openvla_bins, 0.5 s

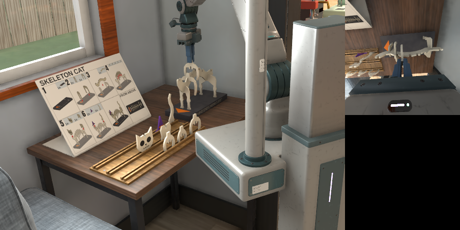R 76 -233 1681, 7 92 39, 61 -35 71, 5. Base. Camera 1430, -7 -92 -39

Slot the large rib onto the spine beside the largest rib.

129 132 130 128 128 128 0 128 128 128
